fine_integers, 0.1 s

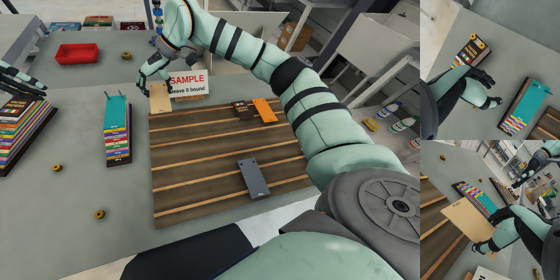R 576 -76 103, -3 0 -100, 12 99 -1, 53, tips 16 3 105, 18 69 106, 3 68 105. L 613 192 147, -22 -69 -69, -36 -60 72, 30, tips 13 -18 104, 20 -60 106, 5 -61 105. Base. Head -26 46. Camera 175 -35 428, 46 -30 -84, -42 -90 9
57627,-7565,10322,-1912,-31109,89,5285,1596,274,10468,1834,6851,10550,314,6788,10527,61330,19199,14738,22666,-5502,-769,2992,1281,-1808,10432,1965,-6042,10558,526,-6078,10527,0,0,0,-4492,8010

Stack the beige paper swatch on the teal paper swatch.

59059,-2488,10559,-1943,-31184,43,3788,1568,1781,10440,1821,5991,10472,339,5934,10356,61324,19203,14740,22658,-5504,-765,3011,1287,-1717,10472,1963,-6054,10561,525,-6089,10532,5,-9,3,-4492,8012
